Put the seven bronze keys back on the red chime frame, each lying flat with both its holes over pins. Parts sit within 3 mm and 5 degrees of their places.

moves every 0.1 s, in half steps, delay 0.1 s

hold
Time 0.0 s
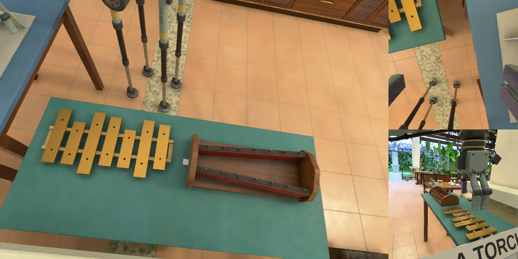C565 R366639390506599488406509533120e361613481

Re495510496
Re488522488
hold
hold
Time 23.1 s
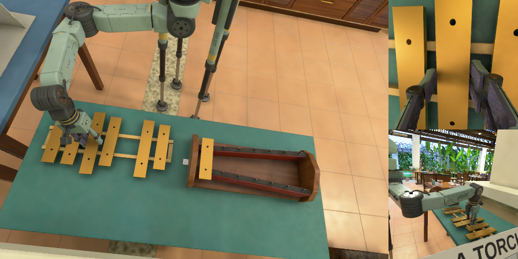C565 R428702325520597485402520504044e416654424

R527420498
R556424492
R582438488
R599452486500500500500e508478467
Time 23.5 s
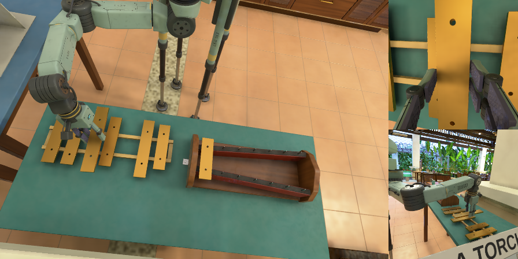C565 R436689324519597485402520504044e416647422

R604458486
R607462486
R608462485
R607464486
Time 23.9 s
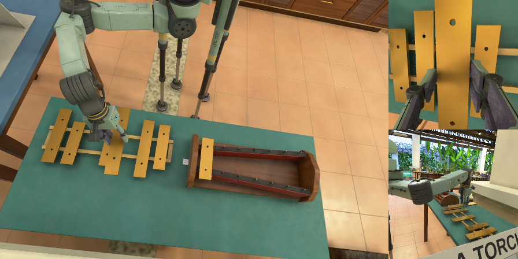C565 R458681321519597485402520505044e418642414

R605464485500502500500
R608464485
R607466486
R610468484499500498500e532478438
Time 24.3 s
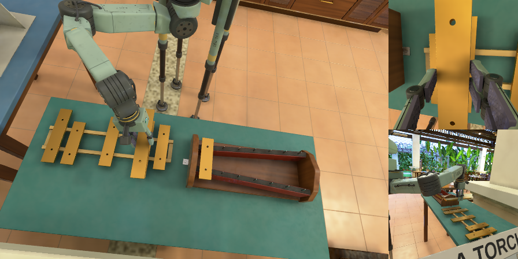C565 R484674317518597485402519506044e425634400

R605472485
R608476485
R608482485
R613486485499500498500
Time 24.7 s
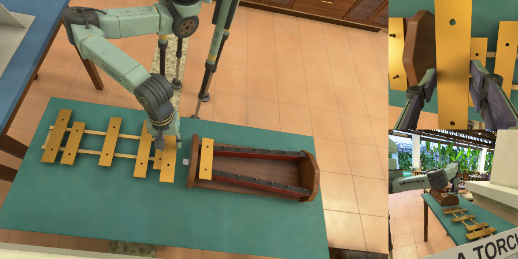C565 R504670314518597485402519506044e431630389

R613490485499502498500
R608494485
R607494484
R608494485
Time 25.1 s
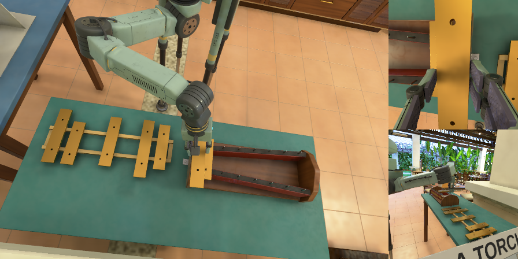C565 R528669310518597485402520507044e444625375

R608494485
R611494486499502498500e584494446
R608494485
R611494486
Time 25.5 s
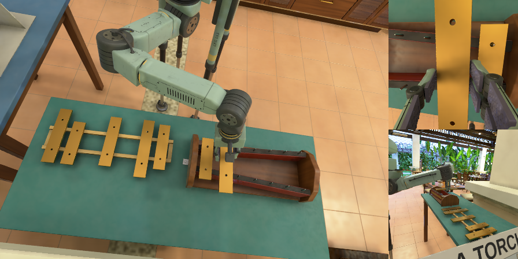C565 R551670306518597485402520508044e460623363

R608492485
R611492486
R610494484497502499500
R612494483
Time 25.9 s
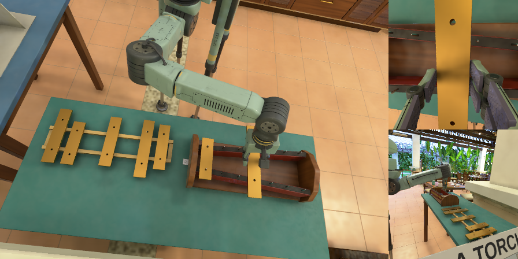C565 R574669303518597485402520508044e481622354

R609494482
R612492483
R610494484
R605496485
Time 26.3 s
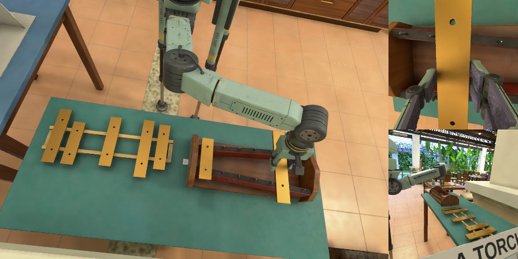C565 R598669299518597485402520509044e505623350

R599498486
R582500488
R564502489497502499500
R541506491
